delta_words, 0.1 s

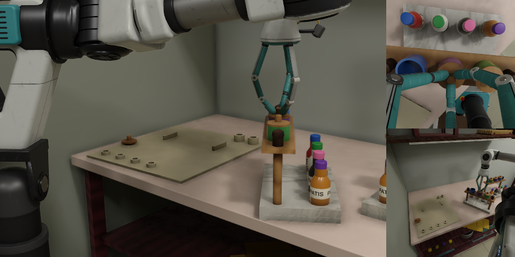R 185 263 1122, 0 100 -3, -56 -2 -83, 10, tips 0 -10 199, 9 6 199, -11 7 199. Base. Camera 467, -1 26 97, 100 3 0

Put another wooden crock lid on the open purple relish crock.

R right 0 open 1t500499500i501501500m499500500
